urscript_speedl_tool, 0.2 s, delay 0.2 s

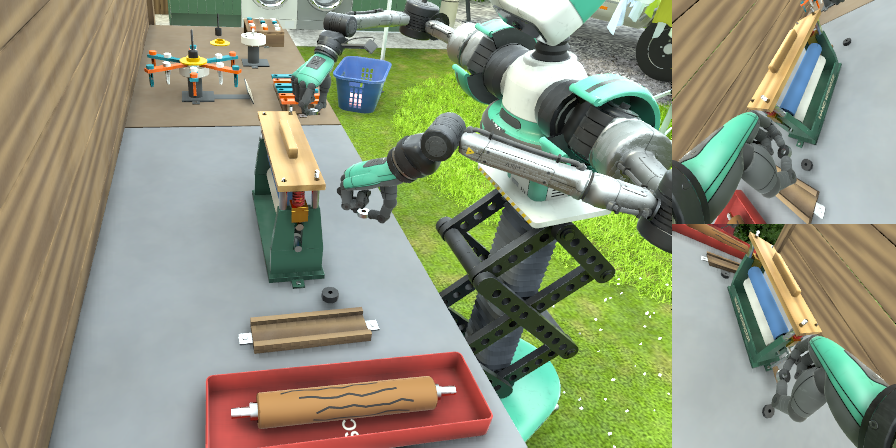R -18 484 1207, -3 100 -4, -56 -5 -83, 8, tips 18 30 106, 18 61 108, 6 44 64, -10 41 58, -21 41 52. L 84 484 763, -5 100 3, 87 6 -49, 8, tips 18 -30 106, 18 -62 109, 6 -45 65, -10 -42 58, -22 -41 53. Base. Camera 664, 5 55 83, 100 -8 0

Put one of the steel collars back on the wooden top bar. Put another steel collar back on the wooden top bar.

speedl(in_tool([0.007, 0.173, -0.072, 0.02, -0.02, -0.24]), a=5) # right
rq_move(255) # right
set_thumb([0.000, 0.000, 0.000]) # right
set_index([0.000, 0.000, 0.000]) # right
set_middle([0.000, 0.000, 0.000]) # right
set_ring([0.000, 0.000, 0.000]) # right
set_little([0.000, 0.000, 0.000]) # right
speedl(in_tool([0.007, -0.179, -0.073, 0.01, 0.02, 0.23]), a=5) # left
rq_move(255) # left
set_thumb([0.000, 0.000, 0.000]) # left
set_index([0.000, 0.000, 0.000]) # left
set_middle([0.000, 0.000, 0.000]) # left
set_ring([0.000, 0.000, 0.000]) # left
set_little([0.000, 0.000, 0.000]) # left
set_base([0.000, 0.000, 0.00])
